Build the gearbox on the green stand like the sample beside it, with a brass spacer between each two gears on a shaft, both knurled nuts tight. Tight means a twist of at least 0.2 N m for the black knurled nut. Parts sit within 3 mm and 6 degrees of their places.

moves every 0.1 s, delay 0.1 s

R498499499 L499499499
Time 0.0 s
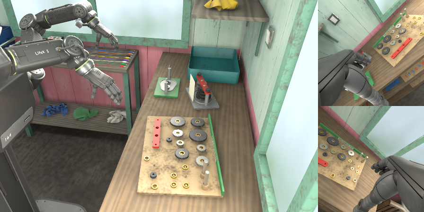C535 R453629441500600500598500481081t513490603i518589604m503590605r489590602l476588586e383579385 L435629550500600500402500519081t513510603i518411604m503410605r489410602l476412586e342608569

R499496499 L499496499
R499489499e500491501 L498489499e501491500
R499481499e501482501 L498481499e500482500
R498476499e501474501 L498476499e500475500
R498477499e501476500 L498477499e500476500
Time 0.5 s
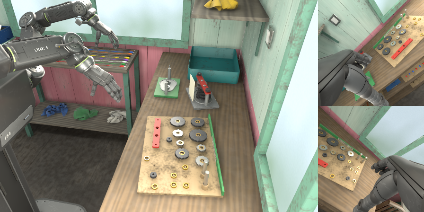C535 R453625441500600500598500481081t513490603i518589604m503590605r489590602l476588586e383577385 L435625551500600500402500519081t513510603i518411604m503410605r489410602l476412586e343606569

R498484499e501484500 L498484499
hold
hold
R499499499
hold
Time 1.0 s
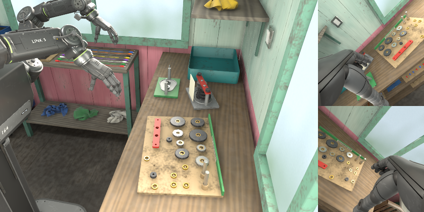C535 R453620441500600500598500481081t513490603i518589604m503590605r489590602l476588586e383571385 L435620551500600500402500519081t513510603i518411604m503410605r489410602l476412586e342600569

hold
B502501498
B508507491
L500499499 B518516481
B529525470
B539532460
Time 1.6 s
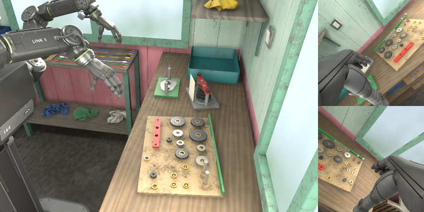C535 R456620439500600500597500478081t513490603i518589604m503590605r489590602l476588586e386571386 L442619549501600500403501522081t513510603i518411604m503410605r489410602l476412586e349600571

B545537454
B548540451
B547539451
B544536454
B538531460
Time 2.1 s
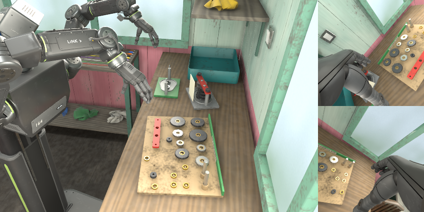C535 R483621433499600500592500461081t513490603i518589604m503590605r489590602l476588586e401571391 L487621543499600500408500539081t513510603i518411604m503410605r489410602l476412586e395599580

B530525469
B519516480
B508507492
hold
hold
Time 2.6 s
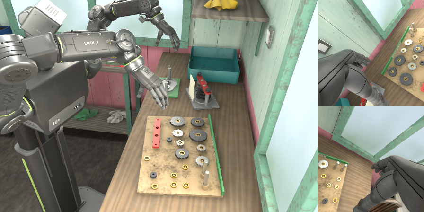C535 R493621427499600500589500454081t513490603i518589604m503590605r489590602l476588586e409570392 L507621537499600500411500546081t513510603i518411604m503410605r489410602l476412586e422599581

hold
hold
hold
hold
hold
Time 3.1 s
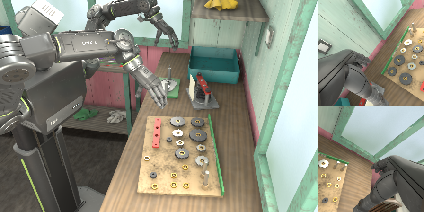C535 R493621427499600500589500454081t513490603i518589604m503590605r489590602l476588586e410571393 L506621537500600500411500546081t513510603i518411604m503410605r489410602l476412586e423600581

hold
hold
hold
hold
hold
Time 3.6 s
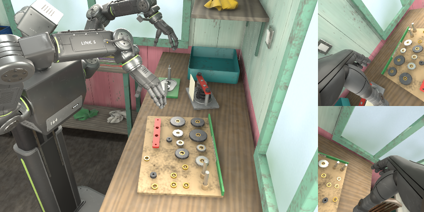C535 R492620427500600500589500454081t513490603i518589604m503590605r489590602l476588586e410571393 L506620537500600500411500546081t513510603i518411604m503410605r489410602l476412586e423599581

hold
hold
Li501500500r500507501l500501501
Lm501500500r500532497l501517506
Li502500500m502500500r501553476l505544499
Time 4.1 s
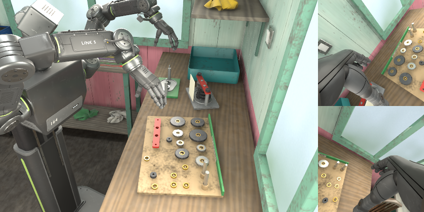C535 R492620427500600500589500454081t513490603i518589604m503590605r489590602l476588586e409571393 L506620537500600500411500546081t513510603i518411604m503410605r490412602l476412586e423599581

Lr502546460l506552476
Lr501522459l504535460
Ll501511467
Ll500500486
hold
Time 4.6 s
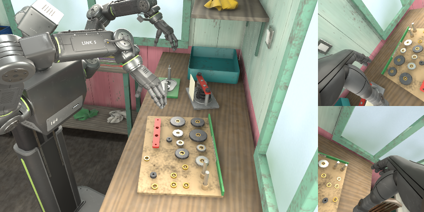C535 R492620427500600500589500454081t513490603i518589604m503590605r489590602l476588586e410571393 L506620537500600500411500546081t513511603i520411604m505410605r491466559l482468555e423599581

R493499499 L500502495t500495501i500508501m500506500r500500499l501500498
R483500498 L503507487t500489501i500514501m500511500
R469499497 L507515476500499500500t500488501i500514500m500512500
R457499496 L511522464500498500500t500488500i500511500m500512500l500500499
R454499496 L514528455500497500500t500488500i500512500m500512500
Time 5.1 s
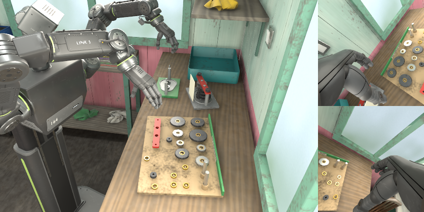C535 R487620427500600500589500454081t513490603i518589604m503590605r489590602l476588586e407570391 L508623533500600500411500545063t513499605i520426605m505422605r491466556l482467551e424599581

R459500496e472492489 L517532448t500488500i500512500m500512500
R471500498 L519536444500497499500t500488500i500505500m500511500
R483500499 L520537442t500496500i500504500m500505500e545484478
L521538442499497499500t500497500m500504500e546481471
L521537442e547478464
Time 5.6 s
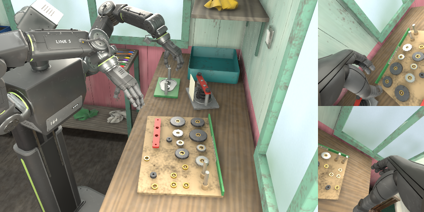C535 R474620426500600500589500454081t513490603i518589604m503590605r489590602l476588586e396567387 L515637512499600501409499542035t513485605i520438605m505437605r491466556l482467550e439594575

L520538441499497499500t501488498i500506499m500507498r500500498l500499499
L519537440t500498500i500501500m500501500r500500499l500499500
L519538440499498499500i500499500
L519538440498498499500m500497501r500500501l500500501e552497447
L519538440498498500500e554512451
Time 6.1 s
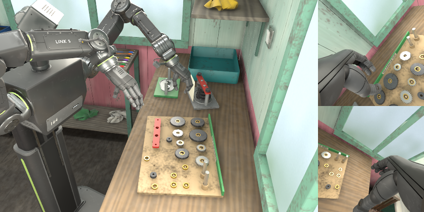C535 R474620426500600500589500454081t513490603i518589604m503590605r489590602l476588586e396567386 L524652489500600501408499538029t513481604i520440605m505440605r491466555l482467550e458584557

L520538440498497500500e554525455
L520538441499497499500e551531454
L520538441499497499500e547534452
L520537441499497499500e541533447
L519537441e535531443
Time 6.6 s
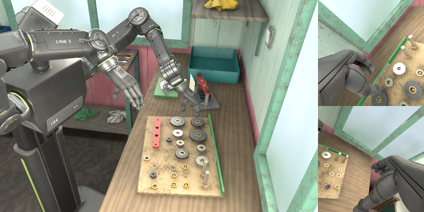C535 R474620426500600500589500454081t513490603i518589604m503590605r489590602l476588586e396567387 L533667465499600501406499535031t513482605i520439605m505439605r491466556l482467550e478592538

L519537441499497499500e530534441
L518536443e528545449
L514527457499498499500e521543466
hold
L503506491
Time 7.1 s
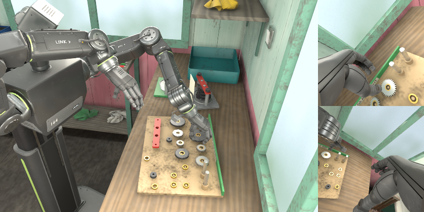C535 R474621426500600500589500454081t513490603i518589604m503590605r489590602l476588586e396567387 L540681444499600501405499532031t513482605i520439605m505439605r491466556l482467550e491606517

hold
hold
hold
hold
hold
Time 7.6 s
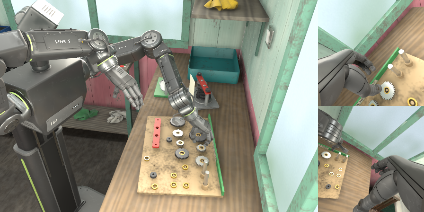C535 R474620426500600500589500454081t513490603i518589604m503590605r489590602l476588586e396567387 L541682443500600500405500531031t513482605i520439605m505439605r491466556l482467550e492609516

R498499499 L498499500
hold
L498498500
hold
hold
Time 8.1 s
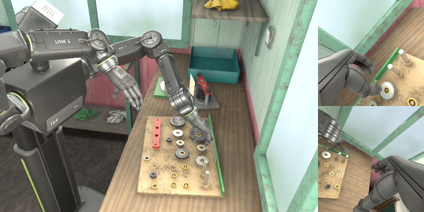C535 R474620426500600500589500454081t513490603i518589604m503590605r489590602l476588586e396567386 L541682443500600500405500531031t513482605i520439605m505439605r491466556l482467550e492609516

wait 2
L499498502
L502494507501500498500
L507488515503500497500e497491506
L512480525505500495500e494484510
L516472536508499494500e490477514
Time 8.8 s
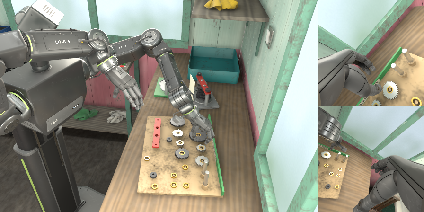C535 R474620426500600500589500454081t513490603i518589604m503590605r489590602l476588586e396567386 L542680446502600502405501532031t513482605i520439605m505439605r491466556l482467550e491608517

L519466547510499492500e487474519
L521459558511498492500e482469524
L521453569512497492500e477466530
L518448580513495492500e472465534
L513446589514494493500e467466539
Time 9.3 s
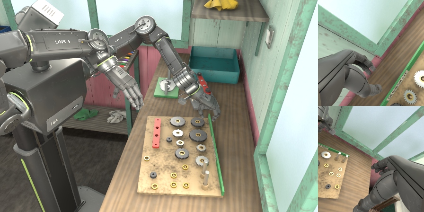C535 R474620426500600500589500454081t513490603i518589604m503590605r489590602l476588586e396567386 L551665467512598515405507530031t513482605i520439605m505439605r491466556l482467550e485597526

L507446597513493494500e462469543
L499449602512493496500e457473547
L490455605510493499500e453479550
L480463604507493501500e450487552
L472474599504494504500e449496553
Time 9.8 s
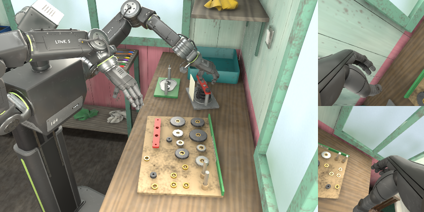C535 R474620426500600500589500454081t513490603i518589604m503590605r489590602l476588586e396567386 L553645508516594531403509523031t513482605i520439605m505439605r491466556l482467550e470585545

L465487591502495506500e450505552
L461500580499498508500e452514550
L458511566496501509500
L458521551493504510500e460530543
L459529534492508510500e466537539
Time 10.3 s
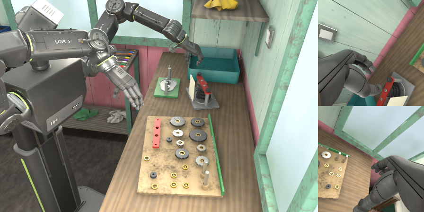C535 R474620426500600500589500454081t513490603i518589604m503590605r489590602l476588586e396567386 L539642541507595531402501520031t513482605i520439605m505439605r491466556l482467550e449588566

L462534518490511510500e473541534
L466535503490515509500e480544529
L470534490489517508500e486544524
L474531480489519506500e492543519
L478528473490520504500e497542515
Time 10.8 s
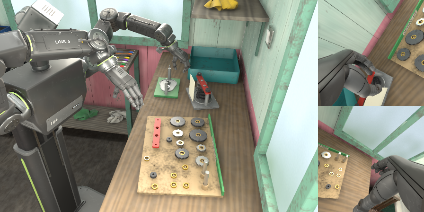C535 R474620426500600500589500454081t513490603i518589604m503590605r489590602l476588586e396567386 L526655547500598518406494535031t513482605i520439605m505439605r491466556l482467550e437603580

L481523469491520503500e501538511
L484518467492519502500e505534507
L486513468493518501500e507529504
L488510471494516500500e507523502
L490507475495514500500e505518502
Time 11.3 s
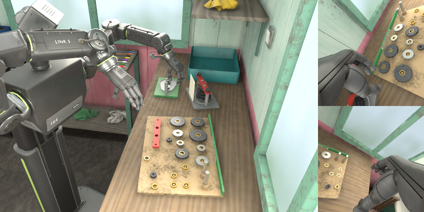C535 R474620426500600500589500454081t513490603i518589604m503590605r489590602l476588586e396567386 L518665534499600505421497561031t513482605i520439605m505439605r491466556l482467550e437618585

L492505480496511500500e507515500
L494502485497508500500
L496500491
hold
L498499498
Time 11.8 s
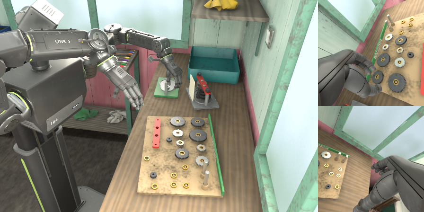C535 R474620426500600500589500454081t513490603i518589604m503590605r489590602l476588586e396567386 L516666527500600500429500571031t513482605i520439605m505439605r491466556l482467550e439624585

hold
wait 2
L502502490500499500500
L505505478500497500500
L510509462500495500500
L514511449500493499500
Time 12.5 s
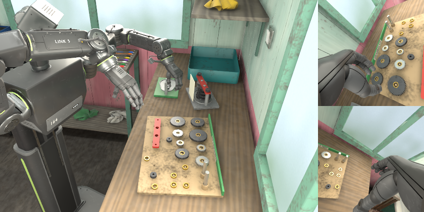C535 R474620426500600500589500454081t513490603i518589604m503590605r489590602l476588586e396567386 L517668523499600500428500570031t513482605i520439605m505439605r491466556l482467550e441624585

L517514439500491499500
L519515433500490499500
L519516431500489499500
L519516430500489499500
L519516429499489499500
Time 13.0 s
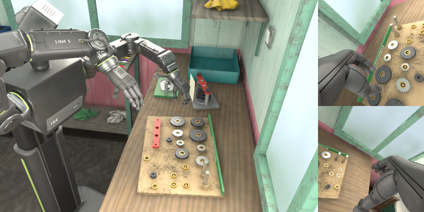C535 R474620426500600500589500454081t513490603i518589604m503590605r489590602l476588586e396567386 L525674498499600501420499560031t513482605i520439605m505439605r491466556l482467550e461632576

L520516429499490499500e552527445
L520516428500490499500e548524440
L520516429500490499500
L520515429500489499500
L519516429500489499500e532514430
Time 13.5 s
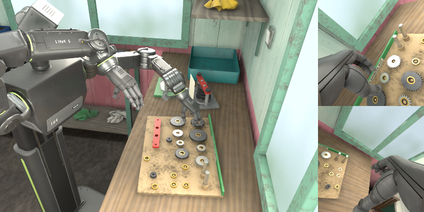C535 R474620426500600500589500454081t513490603i518589604m503590605r489590602l476588586e396567386 L533681470499600500412499548031t513482605i520439605m505439605r491466556l482467550e482643554

L519516429500489499500e528506426
L519516430500490499500e522504425
L519515434500491498500e515505428
L517513440500491498500e509505432
L513511452500493499500
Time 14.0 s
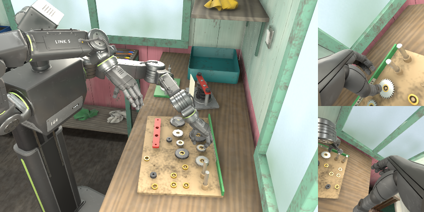C535 R474620426500600500589500454081t513490603i518589604m503590605r489590602l476588586e396567386 L541687445499600500407499536031t513482605i520439605m505439605r491466556l482467550e493647525

L509507465500494499500
L505504480
hold
hold
hold
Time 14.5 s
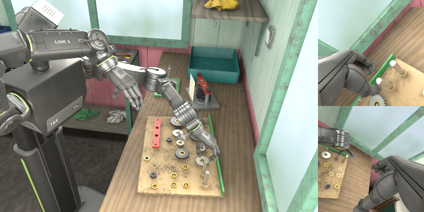C535 R474620425500600500589500454081t513490603i518589604m503590605r489590602l476588586e395567386 L545690431500600500404500529031t513482605i520439605m505439605r491466556l482467550e494648509

hold
hold
L502507502
L504515504
L504520505
L502521503
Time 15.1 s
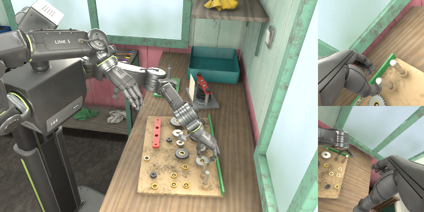C535 R474620425500600500589500454081t513490603i518589604m503590605r489590602l476588586e395567386 L546692431500600500404500529031t513482605i520439605m505439605r491466556l482467550e494649509

L500520502
L499518501
L498512500
L498506500
hold
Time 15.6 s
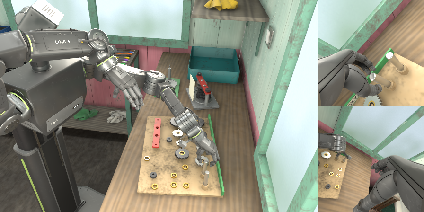C535 R474620426500600500589500454081t513490603i518589604m503590605r489590602l476588586e395567386 L547700432500600500404500529031t513482605i520439605m505439605r491466556l482467550e493653509

hold
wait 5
Lt500494500i500505500m500505500
L499498501
Lt500494500i500505500m500505500
Lt500495500i500505500m500505500
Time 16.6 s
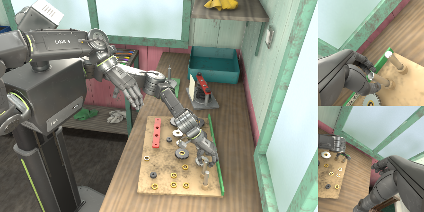C535 R474620426500600500589500454081t513490603i518589604m503590605r489590602l476588586e395567386 L547700432500600500404500529022t513478605i520443605m505443605r491466556l482467550e493653509

L498499500t500496500i500505500m500505500
Lt500495500i500505500m500505500
Lt500495500i500505500m500505500
Lt500500499i500501500m500505500
Lm500505500
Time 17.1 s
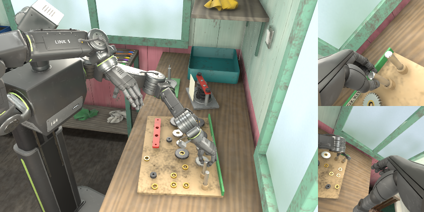C535 R474620426500600500589500454081t513490603i518589604m503590605r489590602l476588586e395567386 L547700432500600500404500529012t513473605i520448606m505450605r491466556l482467550e493653509

Lm500506500
Lm500506500
L499499500t500494499i499504499m500502499r500500499l501500499
Lt501490498i499506498m500502497r500500497l501500498
Lt501489497m500502497
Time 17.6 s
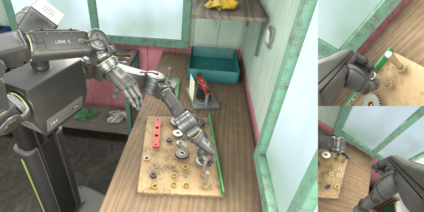C535 R474620426500600500589500454081t513490603i518589604m503590605r489590602l476588586e395567386 L547700432500600500404500529008t512473604i520449605m505456605r491466555l482467550e493653509

Lt501489497i499507498m500503498l501500498
Lt502488496i499509497r500500498l501500498
Lr500500498
Lt502487496i498511497m499503499r500500498l500500498
Li497511496r500500498l500500498
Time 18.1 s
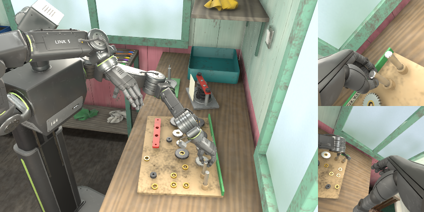C535 R474620426500600500589500454081t513490603i518589604m503590605r489590602l476588586e395567386 L547700432500600500404500529004t512471604i521449606m505459603r492466552l483467547e493653509

hold
Li497513495m500500501r500500498l500500498
hold
L499497500
L499494500t504488496r500499499l500499499
L499487500
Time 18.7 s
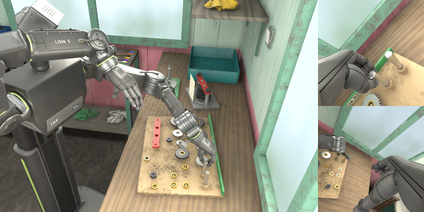C535 R474620426500600500589500454081t513490603i518589604m503590605r489590602l476588586e395567386 L547700432500600500404500529003t511470604i520449606m505460604r492467549l482467544e493653509

L498478500m500499501r500499499
L498472502
L497469506t504486495m500499500r500499499l500499499
L496473514t504484494i498514495m500500499
L495482525t504482493i497516494m500501499r500499499e502488524
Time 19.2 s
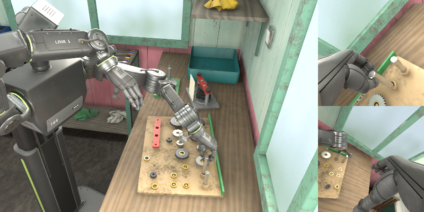C535 R474620426500600500589500454081t513490603i518589604m503590605r489590602l476588586e395567386 L547693433500600500404500529004t512470604i520449606m504460604r492465548l482465543e493650510

L493490538t504482493e501485537
L491496551500499500500t505482493i496518493m500502500e497486550
L489498562500498500500
L487500568500498501500
L487500571501498501500
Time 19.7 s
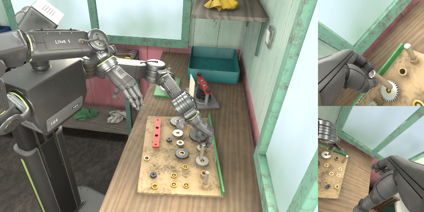C535 R474620426500600500589500454081t513490603i518589604m503590605r489590602l476588586e396566386 L544688448501600500404501528003t512469604i519448606m504460604r492464547l481465543e493645526

L487500572
L487499572501498500500m501500500
L487499573
L487499573500498501500
L487499573500498501500
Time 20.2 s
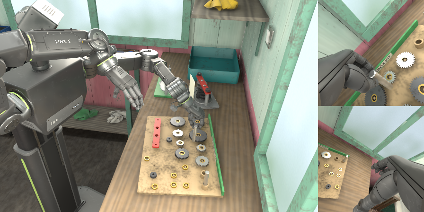C535 R474620426500600500589500454081t513490603i518589604m503590605r489590602l476588586e396566386 L540689477501600500403501526003t512469604i518448606m505460604r492464547l481465542e483643552

L487499572
L487499572501498500500
L487499572
L487499572500498500500t504481492m500499500
L487499572500498500500
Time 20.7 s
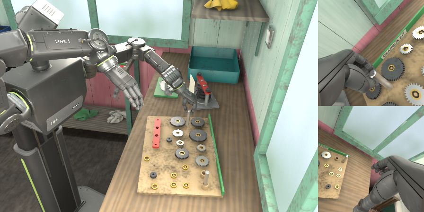C535 R474620426500600500589500454081t513490603i518589604m503590605r489590602l476588586e396566386 L535689506500600500403500524003t512469604i518448606m505460604r492464547l481465542e466636572

L487499572
L487499572501498500500e457481521
L487499571e459483517
L487498571500498500500e460484514
L487498572500498500500e463485511
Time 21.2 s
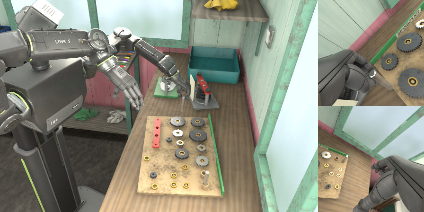C535 R474620426500600500589500454081t513490603i518589604m503590605r489590602l476588586e396567386 L531689532500600500402500522003t512469604i518448606m505459604r492464547l481465542e447627583

L487498572500498500500
L487499572501498500500
L488499572501498500500
L488499572501498500500
L488498572
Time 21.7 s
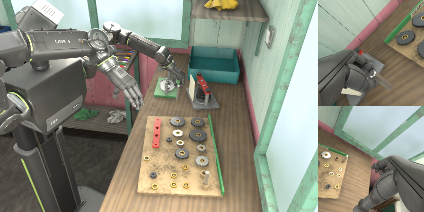C535 R474620426500600500589500454081t513490603i518589604m503590605r489590602l476588586e396567386 L526689564500600500402500519003t512469604i518448606m505459604r492464547l481465542e434622586

L487498571500498500500
L486499571i498519492
L487499571500498500500
L487499570
L487499569501498499500
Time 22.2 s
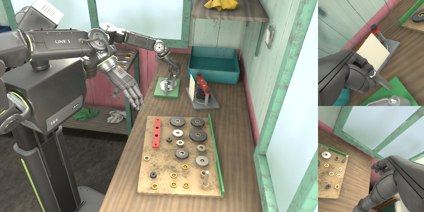C535 R474620426500600500589500454081t513490603i518589604m503590605r489590602l476588586e396567386 L521690594499600499401500516003t512469604i517448606m505460604r492464547l481465542e428625587

L488499563
L489499555
Re501500500 L492500542501499500500e516517498
L494503530
L496504518t503482493m500499501
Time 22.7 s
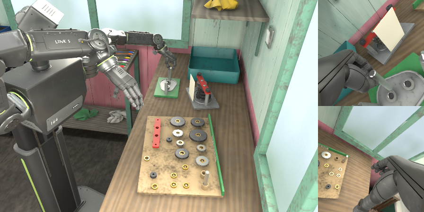C535 R474620426500600500589500454081t513490603i518589604m503590605r489590602l476588586e396567386 L517690619500600499401500514003t512469604i516448606m505460604r492464547l481465542e432632587

hold
L498500503
hold
hold
hold
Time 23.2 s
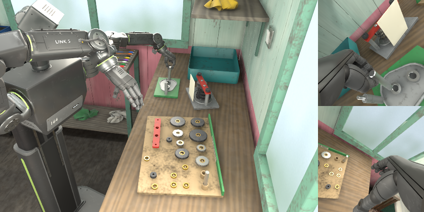C535 R474620426500600500589500454081t513490603i518589604m503590605r489590602l476588586e396567386 L516691623500600500401500514003t512469604i516448606m505460604r492464547l481465542e434634587

Lt502482492
hold
L498498498
hold
Lt503487495i502506498m499509495
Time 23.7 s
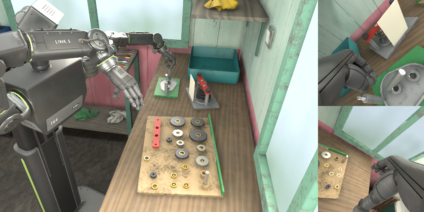C535 R474620426500600500589500454081t513490603i518589604m503590605r489590602l476588586e396567386 L516691623500600500401500514000t512463602i516457603m505457605r492464547l481465542e434634587

hold
Lt500503503i503498502m500500501r500502509l501503508
Lt499502503i501501502m501498501
Lt499501502i500502501
Lr500500502l500500501
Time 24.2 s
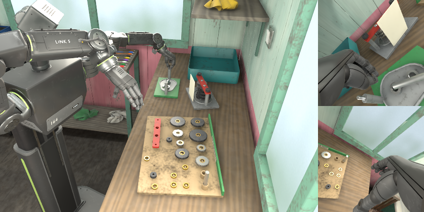C535 R474620426500600500589500454081t513490603i518589604m503590605r489590602l476588586e396567386 L516691623500600500401500514000t513464604i520455606m505458605r492467555l482468549e434634587

Lt499506502i501493502m499504496l500499500
Lt499520503i500478503m498510485
Lt499529502i496464500m499510470
Lt500539497i493465496m500503467
Lm501496474
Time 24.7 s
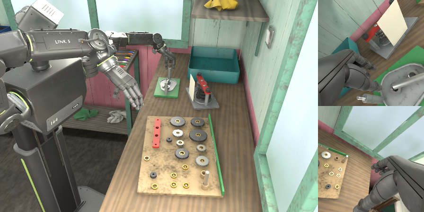C535 R474620426500600500589500454081t513490603i518589604m503590605r489590602l476588586e396567386 L516691623500600500401500514025t512487608i519430608m504469582r492466556l482467550e434634587

Li495486496m501495487
Lt500507498
Li499495498
hold
L498500498501500499500t500495501i500506501
